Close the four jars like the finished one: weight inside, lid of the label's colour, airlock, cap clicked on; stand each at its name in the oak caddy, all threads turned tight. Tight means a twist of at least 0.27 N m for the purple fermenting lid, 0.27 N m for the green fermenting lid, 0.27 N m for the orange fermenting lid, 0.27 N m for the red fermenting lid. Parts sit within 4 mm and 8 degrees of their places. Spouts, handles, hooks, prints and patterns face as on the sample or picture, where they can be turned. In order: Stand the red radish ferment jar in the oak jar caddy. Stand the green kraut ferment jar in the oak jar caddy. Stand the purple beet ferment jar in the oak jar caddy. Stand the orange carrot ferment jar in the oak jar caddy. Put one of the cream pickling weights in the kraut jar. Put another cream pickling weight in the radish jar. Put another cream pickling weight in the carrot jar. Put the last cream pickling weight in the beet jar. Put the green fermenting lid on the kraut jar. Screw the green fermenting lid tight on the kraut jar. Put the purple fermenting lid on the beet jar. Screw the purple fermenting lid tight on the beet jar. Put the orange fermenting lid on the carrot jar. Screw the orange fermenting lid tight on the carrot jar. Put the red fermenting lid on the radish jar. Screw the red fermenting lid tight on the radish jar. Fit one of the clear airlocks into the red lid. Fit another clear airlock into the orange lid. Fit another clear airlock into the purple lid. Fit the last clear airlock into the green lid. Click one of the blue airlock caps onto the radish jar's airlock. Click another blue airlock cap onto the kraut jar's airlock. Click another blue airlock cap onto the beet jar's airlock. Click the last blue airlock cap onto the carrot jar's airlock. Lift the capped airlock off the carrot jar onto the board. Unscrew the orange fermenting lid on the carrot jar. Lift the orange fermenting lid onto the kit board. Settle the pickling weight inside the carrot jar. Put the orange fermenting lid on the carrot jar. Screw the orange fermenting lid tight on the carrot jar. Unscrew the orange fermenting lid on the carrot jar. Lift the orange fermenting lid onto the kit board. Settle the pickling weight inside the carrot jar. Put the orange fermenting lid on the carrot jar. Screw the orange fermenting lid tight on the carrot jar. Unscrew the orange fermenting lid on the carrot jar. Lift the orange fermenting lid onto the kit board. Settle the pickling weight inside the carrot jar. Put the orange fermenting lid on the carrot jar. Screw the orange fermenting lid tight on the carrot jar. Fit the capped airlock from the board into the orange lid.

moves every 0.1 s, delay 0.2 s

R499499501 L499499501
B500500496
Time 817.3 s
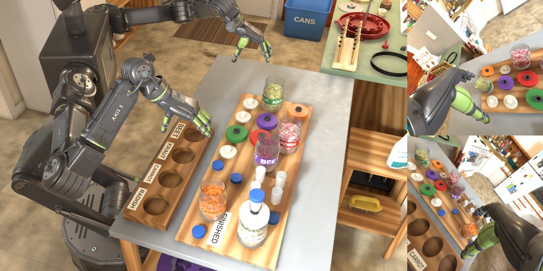C543 R490678447500600500600500503096t515488623i521606624m504606625r487607622l472604602e423673400 L545687548500600500400500496096t515512623i521394624m504394625r487393622l472396602e483670607

B499499487
B497498474
B495497460
B494497449
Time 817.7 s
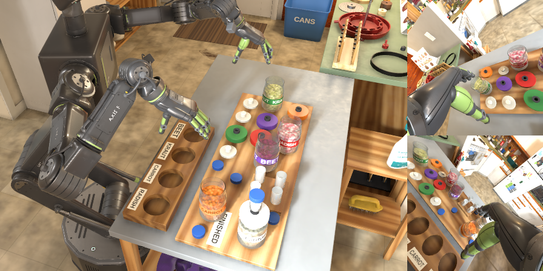C543 R488679445500600500600500500096t515488623i521606624m504606625r487607622l472604602e421673399 L545687545499600500400499498096t515512623i521394624m504394625r487393622l472396602e484670605

B494496440
B493496432
B492496427
B491495424
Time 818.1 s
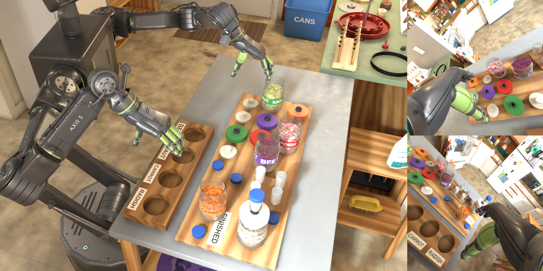C543 R470678429500600500599500484096t515488623i521606624m504606625r487607622l472604602e399673396 L542687519500600500401500514096t515512623i521394624m504394625r487393622l472396602e491670591

B492495424
B492496427
B492496431
B493496438
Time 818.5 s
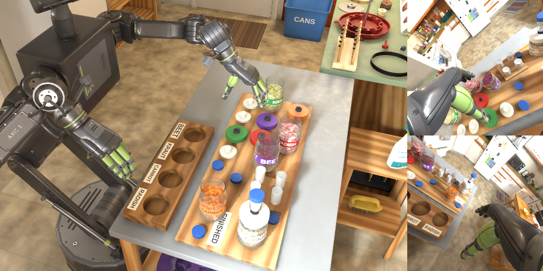C543 R441678414500600500593500462096t515488623i521606624m504606625r487607622l472604602e365673397 L532687485500600501407500536096t515512623i521394624m504394625r487393622l472396602e498670566

B495496447
B496497458
B497498470
B498499483
